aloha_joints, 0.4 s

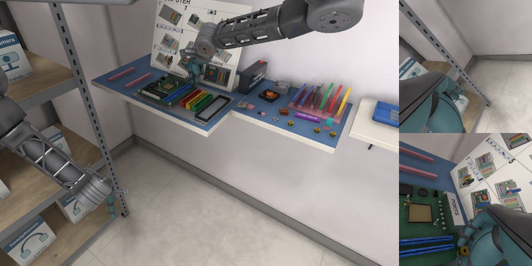R joints 40 45 -85 100 15 -43 58, 460 -125 914, -1 0 -100, 91 41 -1, 13, tips 15 32 124, 24 59 125, 7 61 125, -10 40 66. L joints -9 7 -83 45 -47 -63 145, 75 111 632, -1 0 -100, -88 -48 1, 96, tips 15 12 123, 21 -106 124, 4 -106 125, -13 -107 122. Torso joints 576. Camera -371 -267 1364, 76 11 -64, 15 -99 0
[-0.151, 0.129, -1.445, 0.777, -0.826, -1.101, 2.528, 1.00, 0.015, 0.012, 0.123, 0.021, -0.106, 0.124, 0.004, -0.106, 0.125, -0.013, -0.107, 0.122, 0.701, 0.778, -1.479, 1.754, 0.268, -0.751, 1.004, 0.14, 0.015, 0.032, 0.124, 0.024, 0.059, 0.125, 0.007, 0.061, 0.125, -0.010, 0.040, 0.066, 0.576]

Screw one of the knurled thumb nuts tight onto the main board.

[-0.151, 0.131, -1.444, 0.781, -0.826, -1.103, 2.526, 1.00, 0.015, 0.012, 0.123, 0.021, -0.106, 0.124, 0.004, -0.106, 0.125, -0.013, -0.107, 0.122, 0.508, 0.533, -1.263, 1.698, 0.001, -1.435, 1.689, 0.00, 0.017, 0.056, 0.115, 0.021, 0.049, 0.121, 0.005, 0.048, 0.120, -0.010, 0.040, 0.063, 0.576]
